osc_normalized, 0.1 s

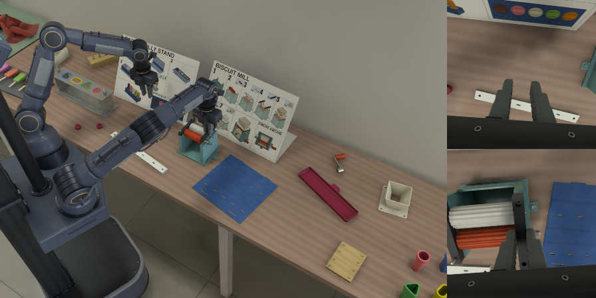R 626 -201 156, 0 -1 -100, 36 -93 1, 12. L 521 99 199, 0 0 -100, 40 -92 0, 22. Base. Camera -68 -1255 1468, 39 53 -75, 80 -60 -1

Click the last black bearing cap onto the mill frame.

[0.002, -0.003, -0.016, 0.000, 0.000, 0.000, 1.00, 0.000, 0.000, 0.000, 0.000, 0.000, 0.000, 0.60, 0.000, 0.000, 0.000]
